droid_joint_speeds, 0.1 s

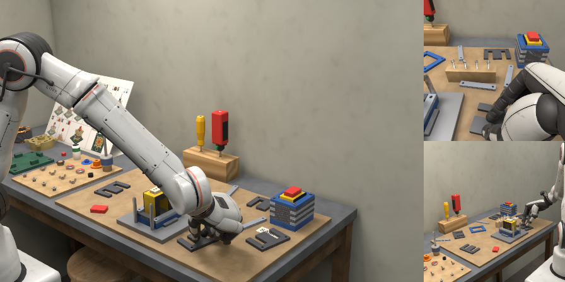R joints 57 19 116 46 60 -88, 482 -287 838, 14 52 -85, 95 -31 -4, 0, tips 21 52 177, 24 78 179, 9 62 91, -14 59 80, -31 59 73. Torso joints 407. Base. Camera -415 -1049 1496, 73 59 -33, 62 -78 -2

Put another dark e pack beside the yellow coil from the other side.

[-0.09, -0.11, 0.03, -0.14, 0.11, 0.03, 1.00, 0.000, 0.000, 0.000, 0.000, 0.000, 0.000, 0.000, 0.014, -0.007, 0.000, 0.000, 0.000, 0.000, 0.000, 0.000, 0.001, 0.000, 0.000, 0.00]
